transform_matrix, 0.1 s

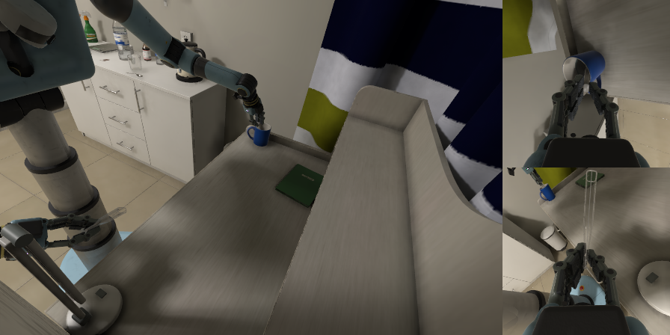R 280 -84 131, 38 82 -42, 78 -53 -33, 0. L 376 651 132, 11 49 -87, -23 -84 -50, 10. Camera 719 -240 644, -28 72 -63, 89 44 12
right matrix: 0.501 0.778 0.380 0.280 0.204 -0.532 0.822 -0.084 0.841 -0.334 -0.425 0.131; gripper: 0.000
left matrix: 0.966 -0.230 0.115 0.376 -0.256 -0.836 0.485 0.651 -0.015 -0.499 -0.867 0.132; gripper: 0.010

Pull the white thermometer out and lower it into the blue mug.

right matrix: 0.588 0.726 0.356 0.278 0.125 -0.516 0.847 -0.081 0.799 -0.454 -0.394 0.133
left matrix: 0.966 -0.229 0.116 0.377 -0.256 -0.836 0.484 0.653 -0.013 -0.498 -0.867 0.127; gripper: 0.000
